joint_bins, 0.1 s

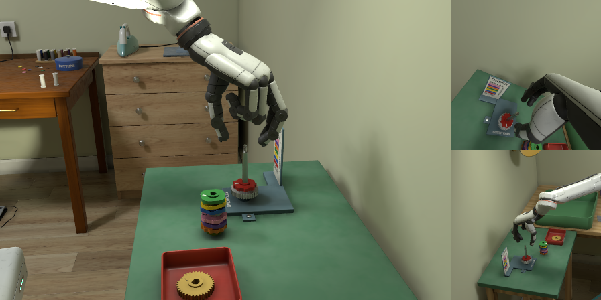R joints -18 1 101 -50 62 43, 630 99 157, 2 -1 -100, 89 -45 3, 58, tips 22 27 177, 34 106 178, 9 105 178, -14 57 94, -31 56 85. Torso joints 321. Base. Camera 393 -658 454, 24 89 -39, 97 -26 -1

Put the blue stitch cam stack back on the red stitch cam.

131 120 136 130 126 125 108 128 128 128 128 128 128 128 128 128 128 128 128 128 128 128 128 128 128 128
